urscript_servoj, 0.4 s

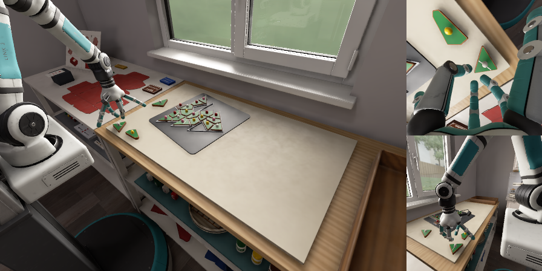R joints -27 16 129 -7 38 -49, 414 158 79, -1 -8 -100, 17 98 -8, 25, tips 0 -20 147, 112 -36 130, 12 17 146, -12 17 146, -113 -37 129. Torso joints 624. Base. Camera 50 -716 613, 56 53 -63, 64 -76 -7
servoj([-0.4639, 0.2780, 2.2559, -0.1145, 0.6559, -0.8479])
rq_move(215)
set_thumb([0.000, -0.020, 0.147])
set_index([0.112, -0.036, 0.130])
set_middle([0.012, 0.017, 0.146])
set_ring([-0.012, 0.017, 0.146])
set_little([-0.113, -0.037, 0.129])
set_torso([0.624])
set_base([0.000, 0.000, 0.0000])

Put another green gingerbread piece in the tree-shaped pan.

servoj([-0.5177, 0.2671, 2.3026, -0.0990, 0.6225, -0.8463])
set_index([0.113, -0.036, 0.129])
set_middle([0.012, 0.016, 0.146])
set_little([-0.112, -0.036, 0.129])
set_base([0.000, 0.000, 0.0001])
